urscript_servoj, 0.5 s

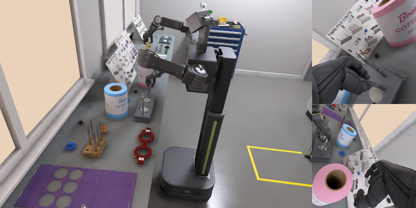R joints 2 101 11 97 125 -71 -38, 443 -420 1135, 0 0 -100, 70 71 0, 20, tips 14 16 91, 14 61 91, 5 36 62, -9 33 56, -18 33 50. L joints 107 2 -115 124 52 -72 114, 366 -88 941, 0 0 -100, -94 33 0, 7, tips 13 -27 105, 19 -45 104, 6 -49 106, -9 -36 47, -19 -35 42. Torso joints 723. Base. Camera 191 1368 1735, 7 -83 -55, -99 -12 5
servoj([0.0378, 1.7695, 0.1902, 1.6854, 2.1811, -1.2468, -0.6656]) # right
rq_move(192) # right
set_thumb([0.014, 0.016, 0.091]) # right
set_index([0.014, 0.061, 0.091]) # right
set_middle([0.005, 0.036, 0.062]) # right
set_ring([-0.009, 0.033, 0.056]) # right
set_little([-0.018, 0.033, 0.050]) # right
servoj([1.8607, 0.0430, -2.0053, 2.1626, 0.9117, -1.2526, 1.9907]) # left
rq_move(232) # left
set_thumb([0.013, -0.027, 0.105]) # left
set_index([0.019, -0.045, 0.104]) # left
set_middle([0.006, -0.049, 0.106]) # left
set_ring([-0.009, -0.036, 0.047]) # left
set_little([-0.019, -0.035, 0.042]) # left
set_torso([0.723])
set_base([0.000, 0.000, 0.0000])

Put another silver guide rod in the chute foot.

rq_move(190) # right
set_thumb([0.013, 0.016, 0.090]) # right
set_index([0.013, 0.061, 0.091]) # right
set_ring([-0.009, 0.034, 0.055]) # right
servoj([1.8594, 0.0410, -2.0055, 2.1604, 0.9118, -1.2525, 1.9906]) # left
rq_move(180) # left
set_thumb([0.013, -0.021, 0.105]) # left
set_index([0.020, -0.057, 0.105]) # left
set_middle([0.006, -0.058, 0.105]) # left
set_ring([-0.009, -0.034, 0.051]) # left
set_little([-0.018, -0.034, 0.048]) # left
set_base([0.000, 0.000, -0.0002])
